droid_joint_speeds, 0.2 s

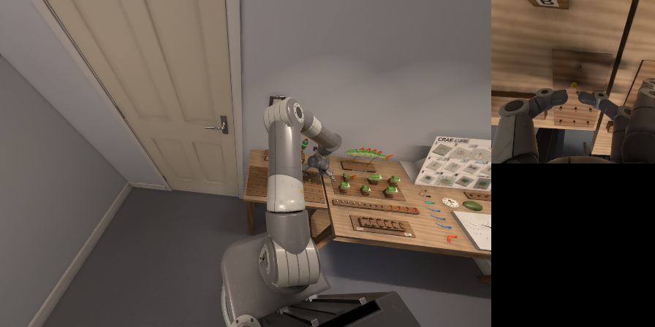R joints 12 59 -48 97 39 60 12, 452 -413 57, -1 1 -100, -38 -92 -1, 16, tips 0 -21 157, 30 122 159, 0 19 160, -30 125 157. Torso joints 826. Camera 14 134 871, 61 -18 -77, -29 -96 0

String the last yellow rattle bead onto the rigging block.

[0.05, 0.11, 0.08, -0.05, 0.10, -0.09, -0.01, 0.89, 0.000, 0.000, 0.000, 0.000, 0.000, 0.000, 0.000, 0.000, 0.000, 0.000, 0.000, 0.000, 0.000]
